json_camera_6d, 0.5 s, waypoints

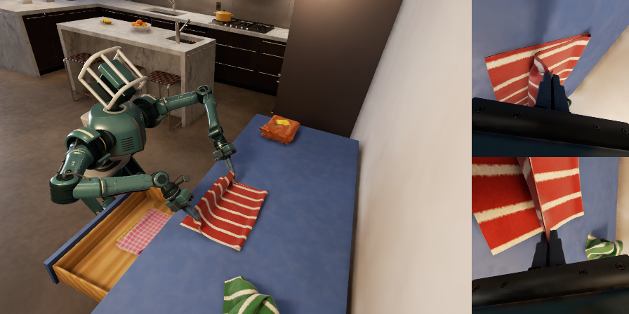R -160 238 1114, 61 73 30, 72 -37 -58, 2. L -18 66 1382, 39 92 -10, 72 -37 -58, 2. Base. Camera 1761, 10 -81 -57
{"right": {"position": [-0.160, 0.238, 1.114], "rotation": [0.314, -0.572, 0.757, 0.724, -0.372, -0.582], "gripper": 0.002}, "left": {"position": [-0.018, 0.066, 1.382], "rotation": [0.568, -0.159, 0.808, 0.724, -0.370, -0.582], "gripper": 0.002}, "base": [0.000, 0.000, 0.000]}

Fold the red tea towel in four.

{"right": {"position": [-0.186, 0.259, 1.139], "rotation": [0.319, -0.572, 0.756, 0.720, -0.373, -0.586], "gripper": 0.000}, "left": {"position": [-0.044, 0.086, 1.409], "rotation": [0.550, -0.197, 0.811, 0.720, -0.380, -0.581], "gripper": 0.000}, "base": [0.000, 0.000, 0.000]}
